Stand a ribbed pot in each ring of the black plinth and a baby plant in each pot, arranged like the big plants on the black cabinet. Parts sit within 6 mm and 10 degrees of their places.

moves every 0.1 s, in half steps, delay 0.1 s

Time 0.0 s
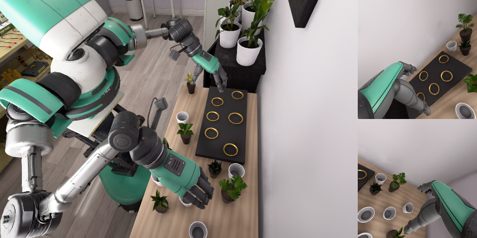C552 R496615293500600500592500460096t515488623i521606624m504606625r487607622l472604602e406612274 L519623388499600501409499540096t515512623i521394624m504394625r487393622l472396602e490610476

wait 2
Li501500500r500511501l500502501
Li502500500m501500500r500542494l502524507
Lm502500500r502564467l506554496
Li502500500r503552448l507562468
Lr502525453l504539454
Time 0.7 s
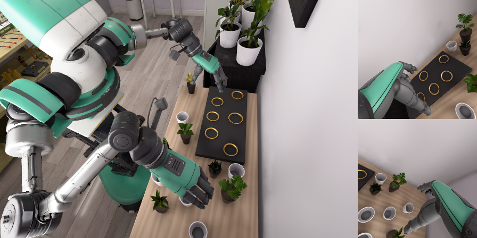C552 R496615293500600500592500460096t515488623i521606624m504606625r487607622l472604602e406612274 L519623388499600501409499540096t515512623i523395624m505394625r488435615l474421609e490610476

Ll501512464
Ll500500483
Li500502501r500499497l501500495
R488494498 L493500491t500494501i500508501m500506500l501500497
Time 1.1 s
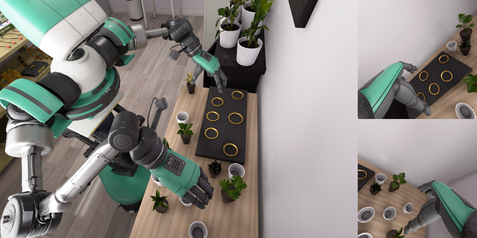C552 R496615293500600500592500460096t515488623i521606624m504606625r487607622l472604602e406612274 L519623388499600501409499540096t515512623i524395624m506394625r490460568l478461563e490610476

R469486491503502499500 L481502476500502500500t500489501m500512500
R442476483504504499500 L465506455500504500500t500492501
R420466475505506498500 L452508438500506500500t500494500i500504500m500505500
R404460471505506498500 L443510424500506500500t500494501m500502500l500500499
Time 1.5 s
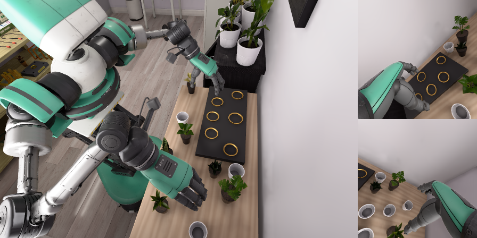C552 R490613291501600502591500459096t515488623i521606624m504606625r487607622l472604602e401612272 L516624384499600500409499542085t515503624i524403625m506404625r490459566l479461560e492610472

R396456469505508498500 L436510417500506500500t500483501i499509501m500507500r500500497l500500497
R392454469507508498500 L436510413498506499500t500497500i500501500m500502500r500501500l500500499
R392454469507508498500 L435512415498508499500t500504499m500499500e516492416
R393454467507506498500 L433512414e512474419
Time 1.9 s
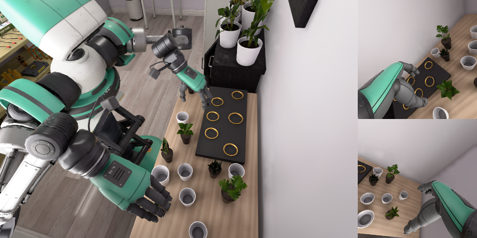C552 R470604285504600505589499454096t515488623i521606624m504606625r487607622l472604602e382607269 L503626367500600500411499545067t515492625i523409626m506409625r490460565l478461558e497612455

R393454467507506498500 L433510416500506500500l501500501e507474415
R394454470506506496500 L433512416497506501500r500499500e501470415
R400458472506508496500 L433516416497506501500e497472416
R416462478505506498500 L436520417498504499500e489482413
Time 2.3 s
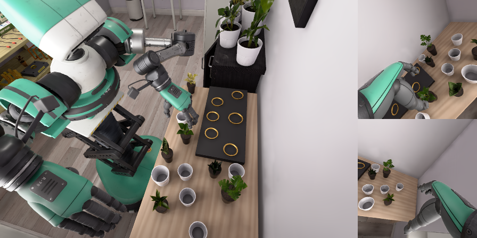C552 R448596279506599509587500450096t515488623i521606624m504606625r487607622l472604602e354595273 L490629349499600500413499549079t515500624i524406626m506406625r490460566l479461559e498607438

R438472484505504498500 L438530418500506500500e483494413
R464484487 L448544420500506500500e481488425
R484496492502502501500 L459562426500506500500e480496437
L474572437e480516450
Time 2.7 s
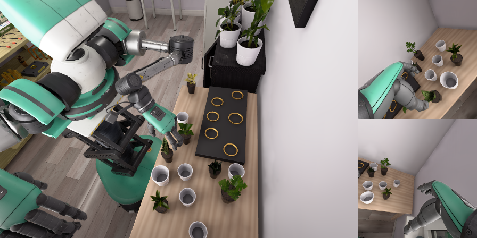C552 R435590275508599512585499447096t515488623i521606624m504606625r487607622l472604602e337587284 L477636332500600501415499553080t515500624i524406626m506406625r490460566l479461560e495604420

L486578450497504501500e483532466
L493570466497504501500e489530479
L496554477498504499500
L498534489
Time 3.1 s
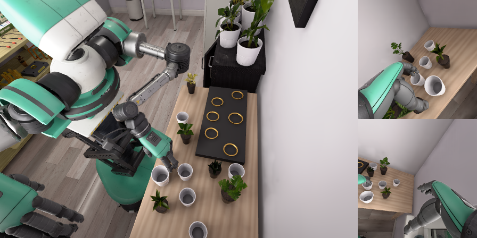C552 R434590275508599512585500447096t515488623i521606624m504606625r487607622l472604602e337586284 L473650321500600500417500555080t515500624i524406626m506406625r490460566l479461560e491607411

hold
L500502500
hold
hold
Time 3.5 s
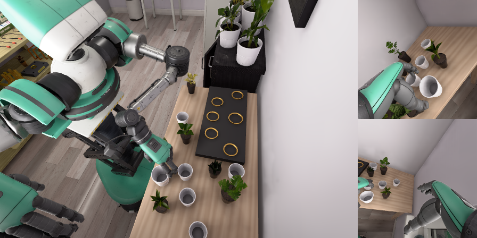C552 R434590275508599512585500447096t515488623i521606624m504606625r487607622l472604602e337586284 L473655320500600500417500556080t515500624i524406626m506406625r490460566l479461560e491610410

L499508496
L495522490
L492534487
R500498500 L492540487
L495538490
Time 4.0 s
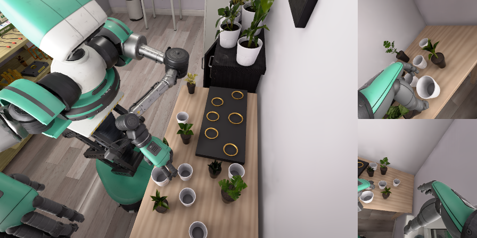C552 R434590275508599512585500447096t515488623i521606624m504606625r487607622l472604602e337586284 L472659318500600500417500556080t515500624i524406626m506406625r490460566l479461560e490612409

L496534494
L498522499
L500510500
hold
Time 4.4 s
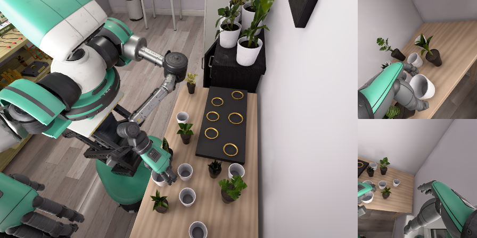C552 R434590275508599512585500447096t515488623i521606624m504606625r487607622l472604602e337587284 L471666316500600500417500556080t515500624i524406626m506406625r490460566l479461560e489615408

hold
Lt500498500m500501500
L500500500t500492500i500505500m500506500
L500502500t500487500i500511500m500512500
Lt500487500i500511500m500512500
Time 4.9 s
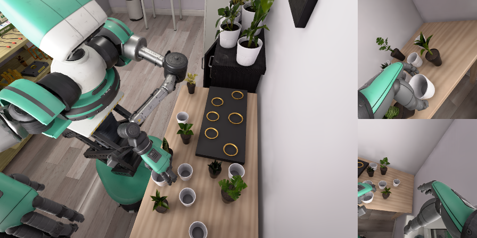C552 R434590275508599512585500447096t515488623i521606624m504606625r487607622l472604602e337587284 L471666316500600500417500556072t515496624i524409626m506409625r490460566l479461560e489615408

Lt500500501i500511500m500512500
Lt500498500i500499500m501500500
L499496502t500491500i499500500m500501499r500500498l500500499
L499482502t501482499i499500500m500501499r500500497l500500497
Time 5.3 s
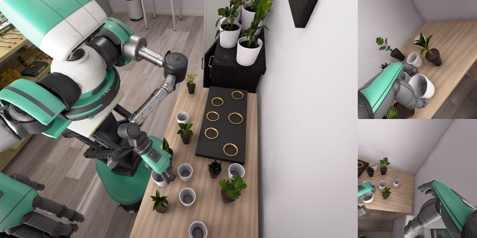C552 R434590275508599512585500447096t515488623i521606624m504606625r487607622l472604602e337586284 L471666316500600500417500556061t515493625i524417626m506417626r490460566l479461560e488615408

L502462501i500505500m500506499e503478499
L515434501500498500500i500508500m500509499r500500497l501500497e508464503
L532414505m500510499r500500497l501499498e511458510
L557414514500496500500l501499498e517462523
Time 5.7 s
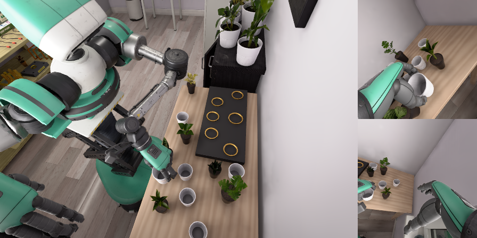C552 R434589275508599512585500447096t515488623i521606624m504606625r487607622l472604602e337586284 L473657317500600500417500555058t516488625i524416626m506415625r490460563l479461556e489611408

L577422522t500487498i499506499r500500497l500500498e521466537
L595440532e525474549
L601452539500498500500t500486498r500499497l500500498e524480558
L601466550e523488566
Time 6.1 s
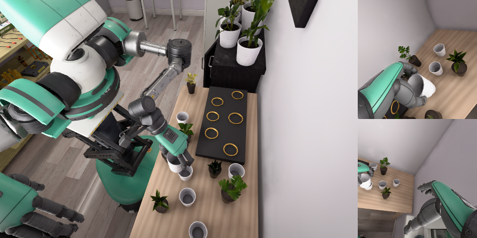C552 R434590275508599512585500447096t515488623i521606624m504606625r487607622l472604602e337586284 L490643322500600500416500554056t516488624i524418625m506416625r490460560l479460554e493604415

L600472558e519490571
L597482567i500504500r500499498l500499498
L594488570
L590498575
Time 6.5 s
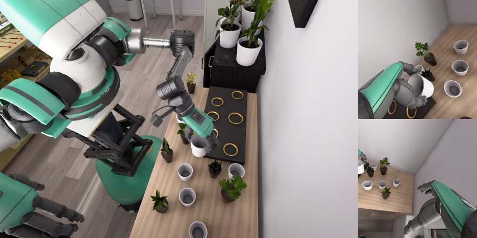C552 R434589275508599512585500447096t515488623i521606624m504606625r487607622l472604602e337586284 L510638334500600500415500553056t516488624i524418625m506416625r490459557l479459552e498603430

L588504579t499487499r499499499l500499499
L584510584501500498500e501504579
L579514586e497500580
L575518587501502498500
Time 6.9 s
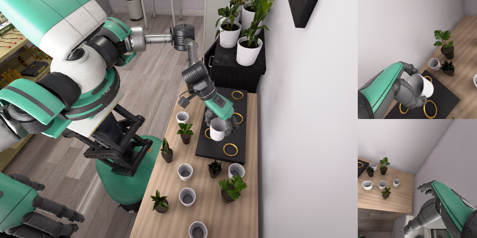C552 R434590275508599512585500447096t515488623i521606624m504606625r487607622l472604602e337586284 L528639350500600500416500553057t515488624i524418625m506416625r490458556l478458551e499604446

L575524587500502500500
L572530588500502500500
L570534587
L565536583500502500500
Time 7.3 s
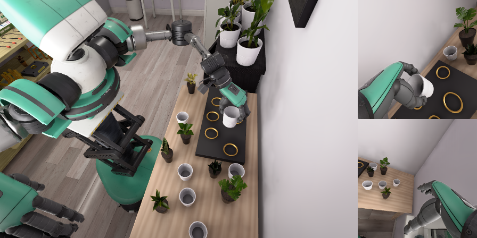C552 R434589275508599512585500447096t515488623i521606624m504606625r487607622l472604602e337586284 L543645368500600500416500555057t515488624i524418625m506416625r490458556l478458551e496607461

L557538576
L542536560e486504533
L528528540
L514514520
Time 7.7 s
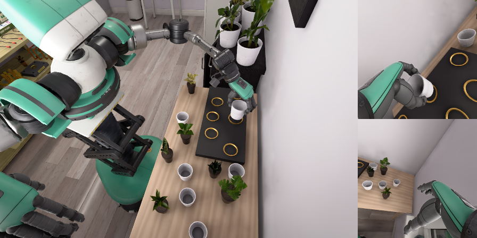C552 R435589275508599512585500447096t515488623i521606624m504606625r487607622l472604602e337586284 L554653383500600500417500555057t515488624i524418625m506416625r490458556l478458551e493609470

L502506505
hold
hold
hold
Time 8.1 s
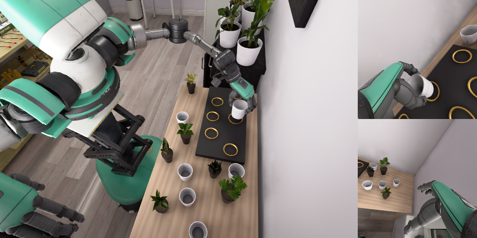C552 R434590275508599512585500447096t515488623i521606624m504606625r487607622l472604602e337586284 L555654384500600500417500555057t515488624i524418625m506416625r490458556l478458551e492609472

hold
L500496500500502500500
Lt501486499i499504500r500499500
hold
L498498499
hold
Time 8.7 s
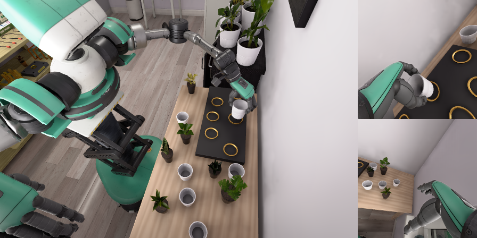C552 R434590275508599512585500447096t515488623i521606624m504606625r487607622l472604602e337586284 L555654384500600500417500556056t515488624i524418625m506416625r490457556l478458551e492609472

hold
L495508502
L492518504
L495524502
L497524501
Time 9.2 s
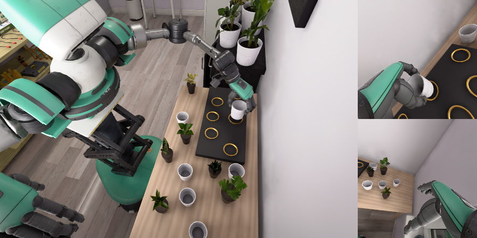C552 R434590275508599512585500447096t515488623i521606624m504606625r487607622l472604602e337586284 L554656384500600500417500556056t515488624i524418625m506416626r490457556l478458551e492610472

L500522500
L498520499
L498512499
hold
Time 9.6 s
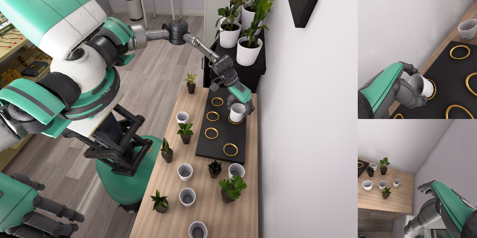C552 R435590275508599512585500447096t515488623i521606624m504606625r487607622l472604602e337586284 L554660384500600500417500556056t515488624i524418625m506416626r490457556l478458551e492612472

hold
hold
L501500503t500493499i500502500m500505499
L501498503t499500500i500501500m500501500
Lt500501500i500499500m500499500
